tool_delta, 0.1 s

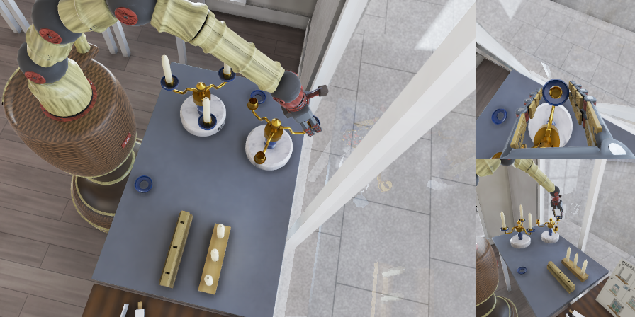R 284 1039 582, 45 88 14, 30 -1 -95, 61. Camera 1247, 4 92 39, 100 -5 0

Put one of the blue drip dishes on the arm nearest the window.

R497500505500500500490
